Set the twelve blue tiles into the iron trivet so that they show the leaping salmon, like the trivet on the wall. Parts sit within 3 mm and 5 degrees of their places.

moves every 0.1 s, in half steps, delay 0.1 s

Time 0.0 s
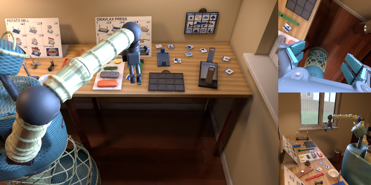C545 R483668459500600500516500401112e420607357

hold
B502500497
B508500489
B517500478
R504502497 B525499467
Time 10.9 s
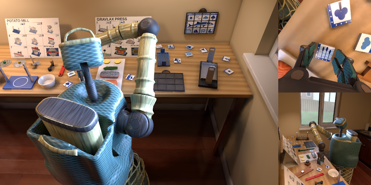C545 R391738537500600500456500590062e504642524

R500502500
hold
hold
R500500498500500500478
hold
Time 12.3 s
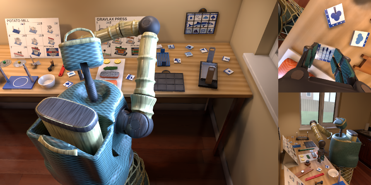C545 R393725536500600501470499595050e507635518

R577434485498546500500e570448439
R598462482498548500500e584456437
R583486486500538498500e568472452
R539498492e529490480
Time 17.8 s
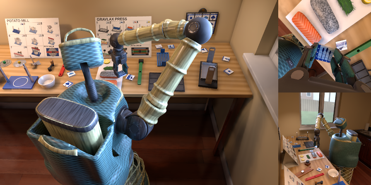C545 R465716521499600501586500550049e563616458

R612500480498538498500e566522414
R610500480498538498500e562524412
R612504480500538498500e560530410
R610510480499538496500e554532415
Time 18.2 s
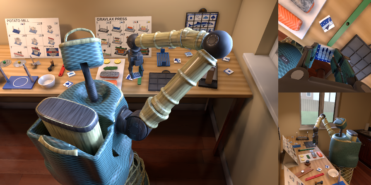C545 R490716516499600500597501524049e578623438

R598532482499536496500e547534435
R581552486500534498500e536532456
R551556493500528498500e520520483
R522548497499518496500e505508505
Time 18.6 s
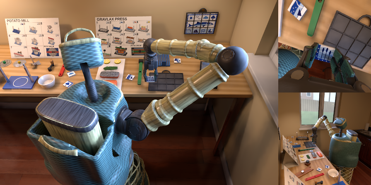C545 R509724512499600500600501497049e586630427

R504532501e498500512
R500516502
R500506500
hold
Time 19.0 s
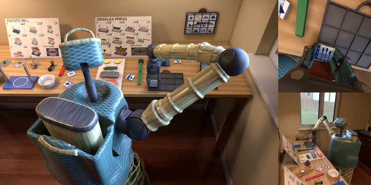C545 R511730512500600500600500492049e586630429

hold
R500500500
hold
hold
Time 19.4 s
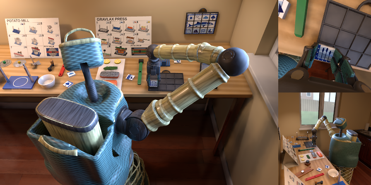C545 R511730512500600500600500492049e586630429

R498510498
R500518498
R500522498
R500518500
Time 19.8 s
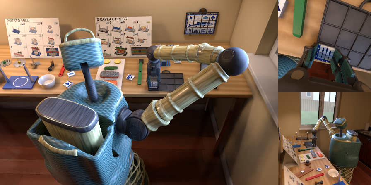C545 R511734512500600500600500492049e586631430

R500512500
R498508500
hold
hold
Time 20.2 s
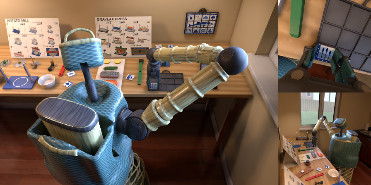C545 R511736512500600500600500492049e586631432

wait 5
R500500500500500500513
hold
hold
hold
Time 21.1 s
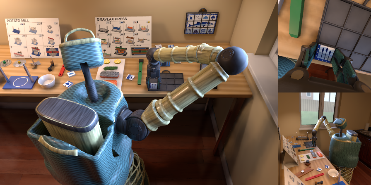C545 R511736512500600500600500492063e586631431

hold
hold
R498484500
R500466502
R504440516500496500500
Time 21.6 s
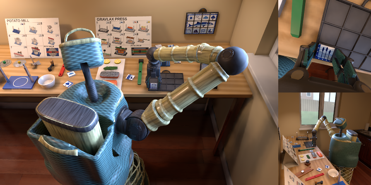C545 R511732512500600500600500492063e586630429

R509422537500494500500e497494490
R516436570500492500500e495498523
R524466598500490500500e490498554
R529490613500492500500e486500573
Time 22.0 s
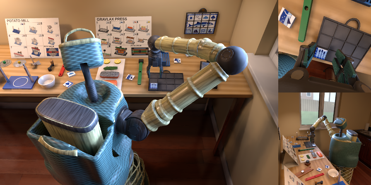C545 R515719526500600500600500498063e584629434

R531502615500492500500e486506581
R531506613500490500500e486510583
R529508615502490500500e484514581
R529508617502492500500e482518582
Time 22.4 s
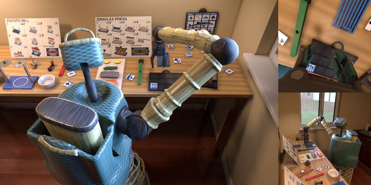C545 R522719551499600499600501505063e581631452

R531510615502492498500e482520582
R531510615502490498500e480522582
R529508615502490500500e477526580
R529508615502492500500e475530580
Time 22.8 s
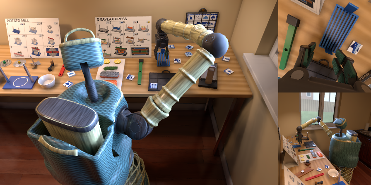C545 R529721576499600499599501512063e576636470

R531510615502492498500e473532581
R527510613502490498500e469534581
R520508612504492499500e463536582
R510508608504492499500e457536581
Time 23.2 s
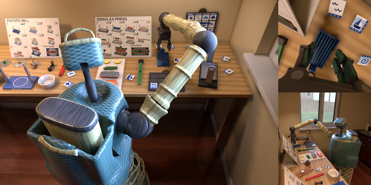C545 R535722601499600499598501518063e570644489

R496510600502492500500e453536580
R478514588502492498500e450534574
R468518571502494498500e453530563
R474522544
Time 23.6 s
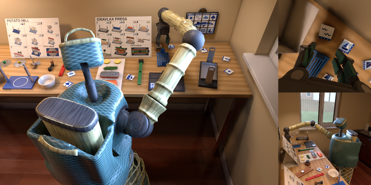C545 R532725620499600499597501524063e559652505

R487524520502498500500
R497520505
R498510500
R498504500
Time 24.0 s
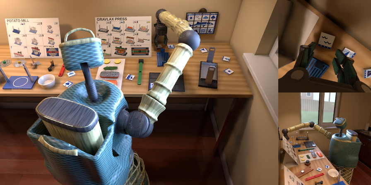C545 R531729623499600499597501524063e558654508

hold
R500500500
hold
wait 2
R496514503
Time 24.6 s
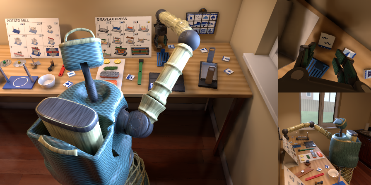C545 R530729623500600500597501524063e558654508

R494528503500502500500
R494534503
R496530503502502500500
R498522500
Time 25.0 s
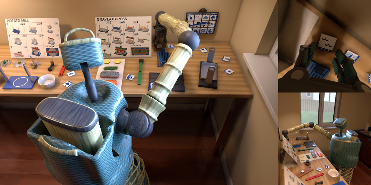C545 R530735624500600500597501523063e558656509

R500512498e506510501
R500506500
R500502500
hold
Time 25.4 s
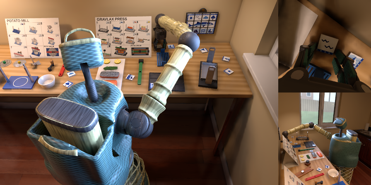C545 R530738624500600500597500523063e558657509

hold
R500498500500500500477
hold
hold
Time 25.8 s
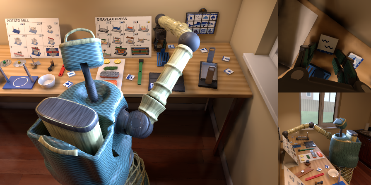C545 R530737624500600500597500523050e558657509

hold
hold
hold
R500490500
R500476500500498500500
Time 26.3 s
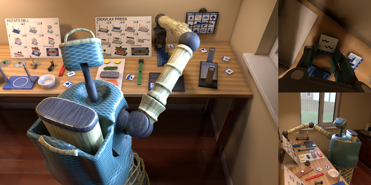C545 R530737624500600500597500523049e558657509

R500460498500486500500
R501448496500470498500
R511440490500458500500e510488486
R522438485498450500500e521494481
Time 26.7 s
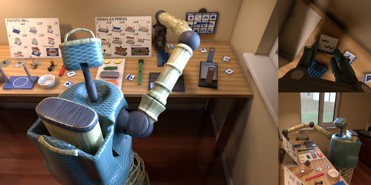C545 R530728623500600500592500538049e559654507

R540448472500446500500e536496469
R553462462500442500500e546498457
R564476452500438500500e558504451
R567492450498436500500e561510449
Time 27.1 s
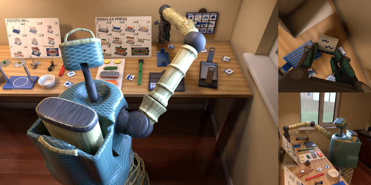C545 R540717616500600501568499574049e569653498

R565504444498436500500e561514447
R556508439498438500500e560516443
R540504429500438500500e560514437
R523504422500438500500e555508431
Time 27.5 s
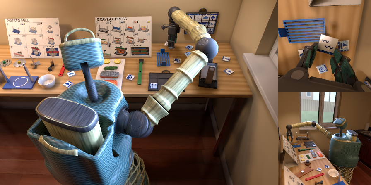C545 R553718603500600500525500597049e583656484

R500506419498438500500e547510437
R478504420498436500500e540510444
R464504422498436500500e535508448
R457504425498438500500e530508455
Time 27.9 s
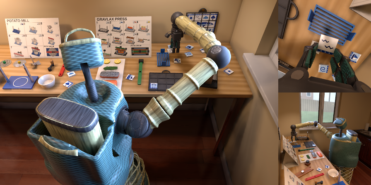C545 R552719585500600501476499597049e592658470

R453504428498438500500e526512460
R453504428498438500500
R455504428498438502500
R455504428498438502500
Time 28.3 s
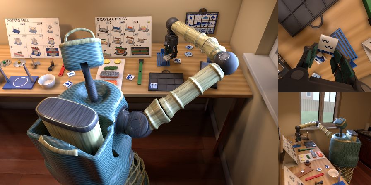C545 R542721569501600501434500575049e597660461

R455506430498438500500e520516469
R456508432498440500500e519520475
R458516433498440502500e519520475
R461524437498444502500e515518480
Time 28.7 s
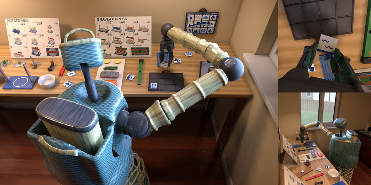C545 R533722553501600501407500537049e602664454

R472530458498458500500e511520492
R485530480498472500500
R495522495498486500500
R498512498
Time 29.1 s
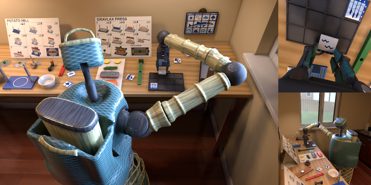C545 R528729545500600500400500508049e604667453

R498506498
R498502500
hold
hold
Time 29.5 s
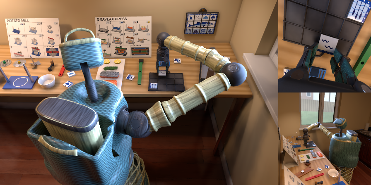C545 R528730545500600500400500508049e604668453

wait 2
R500508500
R500518500
R500522500
R500518500
